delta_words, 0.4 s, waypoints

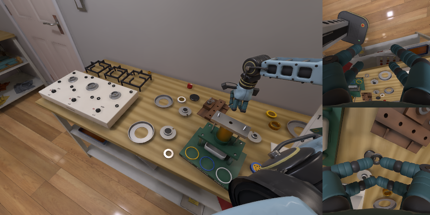R 344 481 463, 1 100 1, 27 -2 96, 9, tips 18 -12 109, 19 13 109, -19 6 108, -19 -6 108. L -331 243 24, 0 100 0, -74 0 67, 49, tips 19 33 131, 19 -33 131, -19 -33 131, -19 33 131. Base. Head -29 46. Camera 613, 0 72 70, 100 0 0

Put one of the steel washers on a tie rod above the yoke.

R left 21 up 103 near 133 tipnear 1 ccw 30 close 9t500503499i500496498m500498499r500503499 L left 1 tipaway 0 open 1t500500500i500500500m500500500r500500500 B500500500 E501500
